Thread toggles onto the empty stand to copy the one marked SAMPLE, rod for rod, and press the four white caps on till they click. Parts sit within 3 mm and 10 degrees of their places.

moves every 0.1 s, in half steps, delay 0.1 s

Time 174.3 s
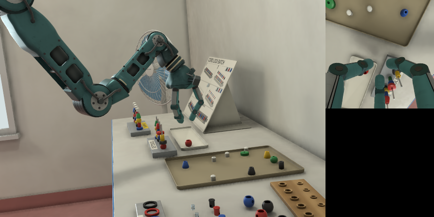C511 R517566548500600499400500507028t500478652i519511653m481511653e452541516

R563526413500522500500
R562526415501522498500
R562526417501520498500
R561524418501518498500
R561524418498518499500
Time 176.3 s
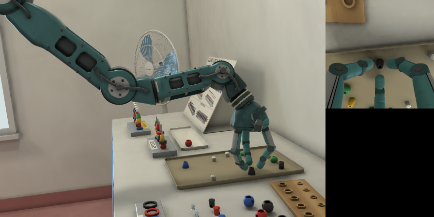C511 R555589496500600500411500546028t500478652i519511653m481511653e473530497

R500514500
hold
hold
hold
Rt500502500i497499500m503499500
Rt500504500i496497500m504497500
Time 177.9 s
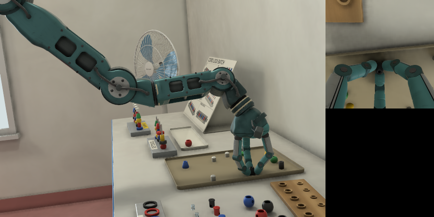C511 R554593496500600500411500546012t500485652i512507652m488507652e473530497

R499474502
R492454512500498500500
R480442526500494500500
R460446549500488500500
R442456572500484500500
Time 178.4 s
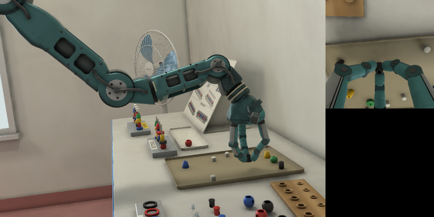C511 R552583499500600500410501544012t500485652i512507652m488507652e472532497

R433468581499482502500
R432470582501482503500
R432472582501480503500
R431472584501478503500
R430474586499478502500
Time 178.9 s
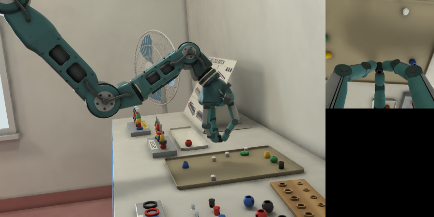C511 R533574522500600500404500527012t500485652i512507652m488507652e458541506

R431472584500478500500
R432474582500476500500
R434472583501476503500
R434474583501476503500
R433474585501474503500
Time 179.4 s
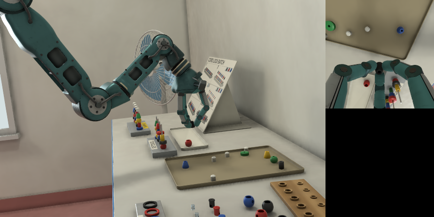C511 R518567541500600500400500509012t500485652i512507652m488507652e452543512

R431482584499474502500
R432488582500474500500
R436496580502474501500
R442500572502476501500
R454500557501482503500i491494495m510493494
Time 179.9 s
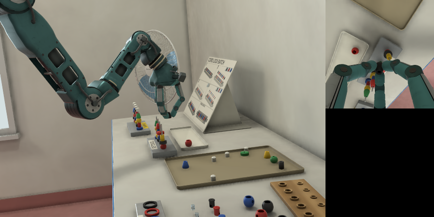C511 R501564562501600500401500486012t500485652i512507652m488507652e445543520

R466500541502488501500i491494495m510493494
R482500522502494501500i491494495m510493494
Ri491494495m510493494
R500500500t500508496i491494495m510493494
Ri491494495m510493494
Ri491494495m510493494
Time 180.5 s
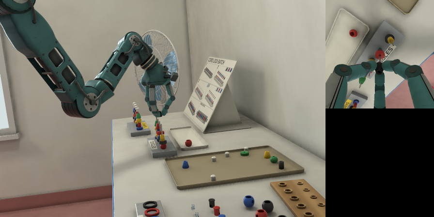C511 R495564569500600500402500478012t500485652i512507652m488507652e442543523

R498504499501500498500i491494495m510492494
R496508498500500496500i491494495m510492494
R496512498i491494495m510492494
R498514499i491493495m510492494
R500516500i491493495m510492494
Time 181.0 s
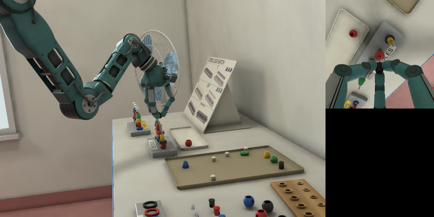C511 R494565569502600500402502478012t500485652i512507652m488507652e441544522

R500518500i491493495m510492494
R500520500i491493495m510492494
R500522500i491493495m510492494
R500530500i491493495m510492494
R500536500i491493495m510492494
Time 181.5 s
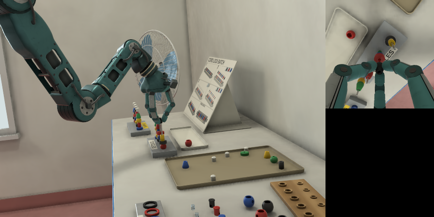C511 R494570569502600500402502478012t500485652i512507652m488507652e439545521

R500532500i491493495m510492494
R500520500i491493495m510492494
Ri491493495m510492494
Ri491493495m510492494
R500500500i491493495m510492494
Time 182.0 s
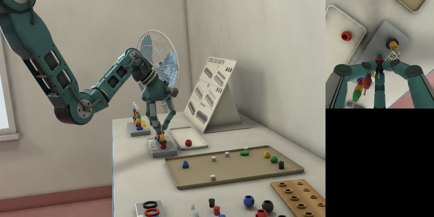C511 R494576569502600500402502478012t500485652i512507652m488507652e438546519

Ri491493495m509492494
Rt500506498i493495496m507494496
R500496500t500502499i498498499m503498499
R500488500t500499500i501500500m499500500
R500472500t500499500i501501500m499501500
R500456500t500498500i502501500m498501500
R500450500t500498500i502501500
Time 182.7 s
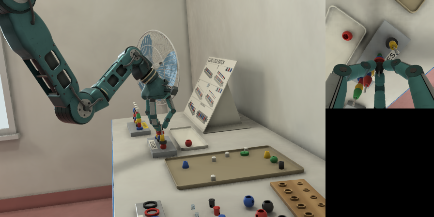C511 R494574569502600500402502478015t500483652i513508653m486508653e438546519

R502458496t500495500i505503500m495503500
R507474481500504500500t500496500i505503500
R514486462500510500500
R523494436499516502500t500499500
R529494419499518502500
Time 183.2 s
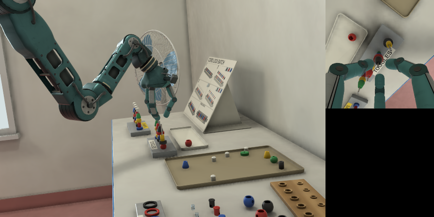C511 R495565566502600500402502481026t500479652i519511653m482511653e441544520

R532500409499522502500
R532508409500524500500
R531522410500524500500
R531536415499522502500
R528550420499522502500
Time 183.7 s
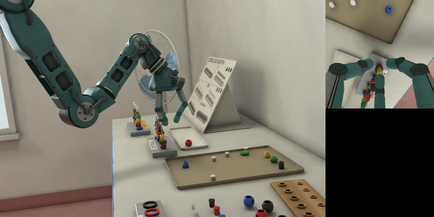C511 R503567544501600501400501500027t500478652i519511653m481511653e442547511

R527556424499520502500
R525558427498520499500
R524554434498518499500
R520544447498514499500
R514532462500510500500
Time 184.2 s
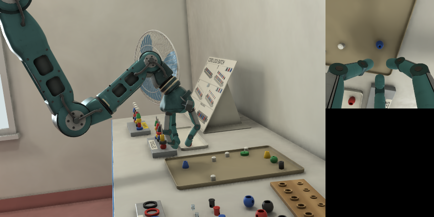C511 R510580524500600500402500518027t500478652i519511653m481511653e439550502

R505518480
R501506494
hold
hold
hold
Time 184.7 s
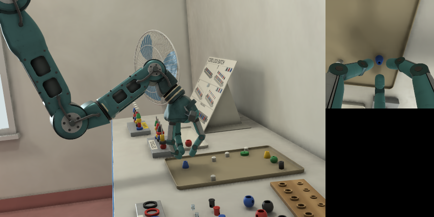C511 R512585519500600500403500522027t500478652i519511653m481511653e438551500

R502516501
R503532499
R500536500
R500530500
R500522500
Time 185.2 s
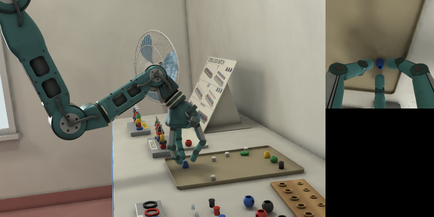C511 R512589519499600500403500522027t500478652i519511653m481511653e437551499

R500514500
R500506500
hold
hold
hold
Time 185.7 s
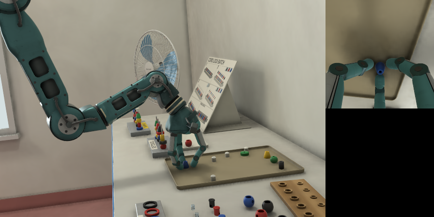C511 R512593519500600500403500522027t500478652i519511653m481511653e436551499

Rt500504501i495497500m505497500
hold
Rt500505500i495497500m505497500
Rt500506500i495497500m505497500
Rt500506500i495497500m505497500
Rt500503500i499499500m501499500
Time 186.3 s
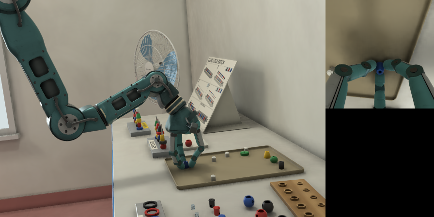C511 R512593519500600500403500522015t500484653i514508653m487508653e436551499

Rt500503498i495497497m506497497
Rt500506496i490494494m510494494
Rt500509495i487493492m513493492
Ri488493493
R500494500
R500482500m511494494
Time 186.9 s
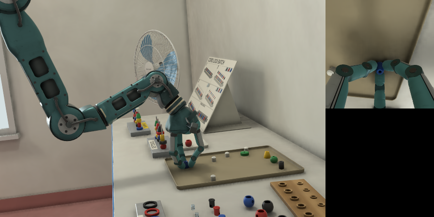C511 R512593519500600500403500522012t500486652i513507652m488507653e436551499

R498462504
R496444512500498500500
R488434530500492500500
R479430552500484500500
R472432571500478500500
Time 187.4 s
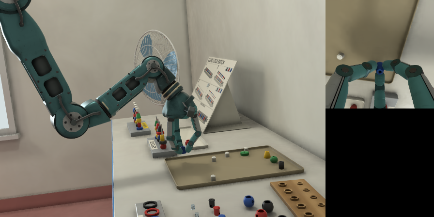C511 R510581523500600500402500519012t500486652i513507652m488507653e438550501

R468436578499476502500
R467442580499476502500
R466450581500476500500
R466462581500476500500
R466478581502476501500
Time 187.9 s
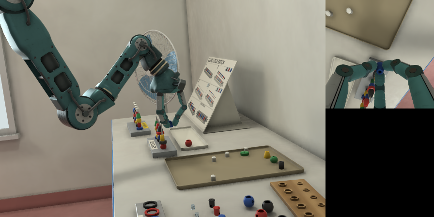C511 R502566543501600499400501498012t500486652i513507652m488507653e442548510

R471492573501478503500
R477498556501484503500
R487500536500490500500
hold
hold
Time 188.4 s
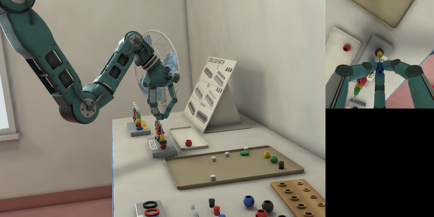C511 R496564558500600499401500483012t500486652i513507652m488507653e442545517

R501500498502500501500
hold
hold
R497504501498500499500
R496510500497500496500
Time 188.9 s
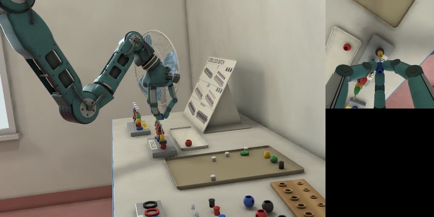C511 R496564558500600500401500483012t500486652i513507652m488507653e442545517

R497514501
R499514502
R500514500
R500516500
R500520500
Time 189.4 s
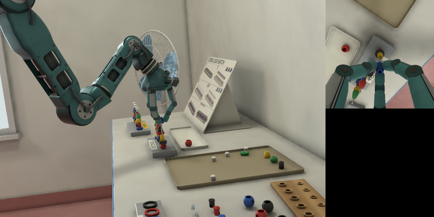C511 R496567558502600499401501483012t500486652i513507652m488507653e440546516

R500522500
R500530500
R500536500
R498532499
R500520500
